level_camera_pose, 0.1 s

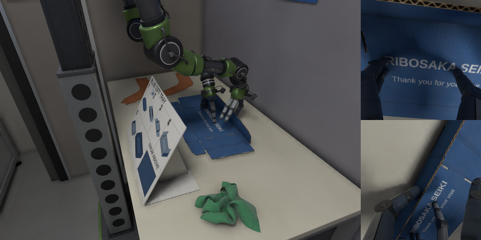R 231 570 931, -13 98 -14, -66 -19 -73, 91, tips 0 -10 142, 12 96 135, -12 101 130. L 121 608 1023, 0 100 1, 26 1 -97, 125, tips 0 72 145, 12 -70 147, -12 -71 147. Base. Camera 625, -2 53 85, 100 4 0
R558642483487598486434481427091t500500500i500500500m500500500 L530652506500600501526501403125t500500500i500500500m500500500 B500500500

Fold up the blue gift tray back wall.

R555643482487598485434480427088t500503498i500504497m500501500 L530654506500600500526500403124t500501500i500501501m500502501
